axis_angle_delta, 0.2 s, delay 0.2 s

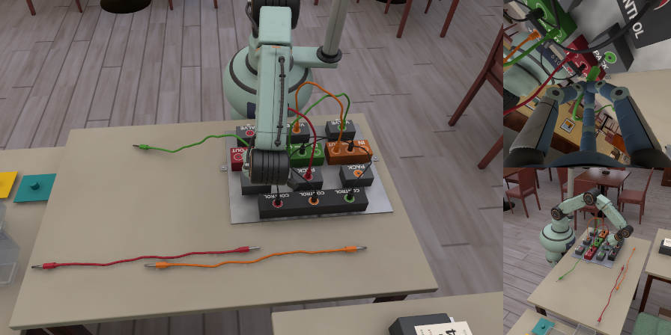R 410 -32 136, -69 -9 -72, 40 -87 -28, 0, tips 0 -7 147, 6 3 146, -5 8 148. Base. Camera 1067 -35 884, -65 -1 -76, -3 100 1

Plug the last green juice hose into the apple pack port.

position: 0.2 0.0 0.2; rotation: -0.94 0.34 -0.01 11.7; thumb: 0.0 0.8 -0.4; index: -0.7 -0.3 -0.4; middle: 0.8 -0.9 -0.6
